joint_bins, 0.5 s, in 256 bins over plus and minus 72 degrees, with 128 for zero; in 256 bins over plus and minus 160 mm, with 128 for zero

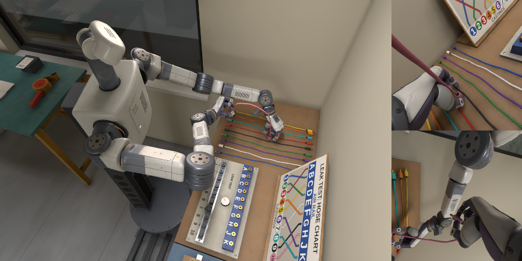R joints 91 11 -116 112 164 48 -133, 505 170 268, 88 27 -40, -20 96 20, 0, tips 19 37 103, 19 59 109, 6 46 62, -10 44 56, -22 42 51. L joints 51 16 -33 39 63 -59 -35, 700 183 34, -14 -12 -98, -81 59 5, 17, tips 15 -24 125, 15 -69 126, 7 -43 74, -10 -40 66, -22 -39 60. Torso joints 849. Base. Camera 506 -632 1203, -15 57 -81, 99 14 -8

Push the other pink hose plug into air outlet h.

128 128 128 128 128 128 128 1 127 127 128 127 129 130 128 128 128 128 128 128 128 128 128 128 128 128 128 128 128 128 46 128 128 128 128 128 128 128 128 128 128 128 128 128 128 128 128 128 128 128
